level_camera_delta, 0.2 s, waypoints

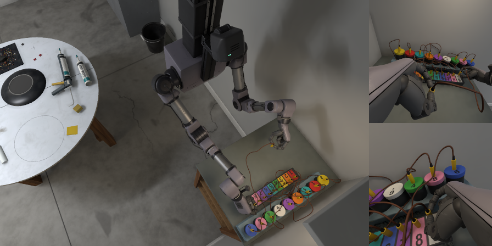R 374 1300 58, 73 67 14, 8 13 -99, 0, tips 15 35 109, 22 56 110, 5 45 62, -12 43 56, -28 40 51. L 464 1161 349, -57 70 -43, -69 -12 71, 0, tips 16 -35 109, 22 -56 110, 5 -45 63, -12 -43 56, -28 -40 51. Base. Camera 1367, -1 92 38, 100 1 0

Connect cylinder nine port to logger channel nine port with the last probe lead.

R500503500500500500499t502507497i499492495m500499500r500499500l500500500 L500500500500500500499t502492496i500508495m500500501r500501500l500500500 B500500500
